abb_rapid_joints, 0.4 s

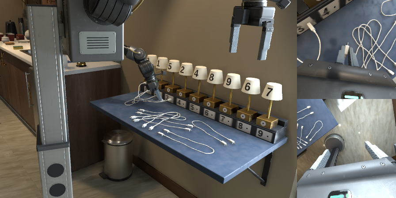R joints -22 133 22 119 -62 30 143, 417 -434 492, 0 0 -100, 0 -100 0, 110. L joints 31 54 -59 93 -40 -27 73, 508 353 79, 40 -20 -89, -45 -89 0, 12. Torso joints 923. Base. Camera -111 -1039 604, 34 88 -33, 94 -35 3
T_ROB_R: MoveAbsJ [-22.4,133.2,21.5,119.0,-62.5,30.2,143.4], vmax, fine, tool0;
T_ROB_R: g_MoveTo 110.0;
T_ROB_L: MoveAbsJ [31.4,53.5,-59.2,93.4,-39.6,-27.1,72.8], vmax, fine, tool0;
T_ROB_L: g_MoveTo 11.8;
Set_torso [922.8];
Set_base [0.0,0.0,0.0];

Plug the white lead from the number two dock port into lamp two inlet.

T_ROB_R: MoveAbsJ [-22.4,133.2,21.5,118.9,-62.5,30.2,143.3], vmax, fine, tool0;
T_ROB_L: MoveAbsJ [32.7,47.9,-55.7,90.3,-42.0,-38.5,88.4], vmax, fine, tool0;
T_ROB_L: g_MoveTo 0.0;
